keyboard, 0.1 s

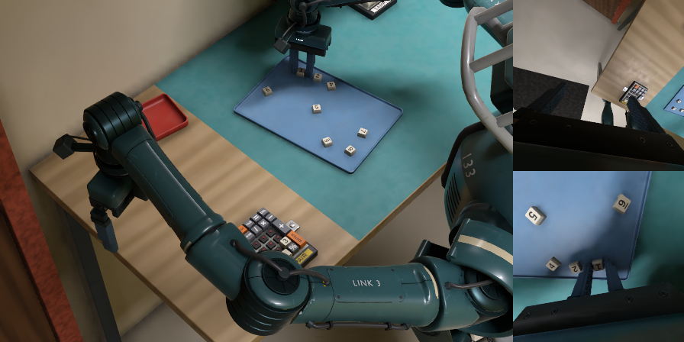R 77 1324 1344, 0 100 0, -93 0 36, 23. L -202 1034 746, 0 100 0, 48 0 88, 110. Base. Camera 1340, -1 78 62, 100 2 0

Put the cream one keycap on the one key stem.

R> x11
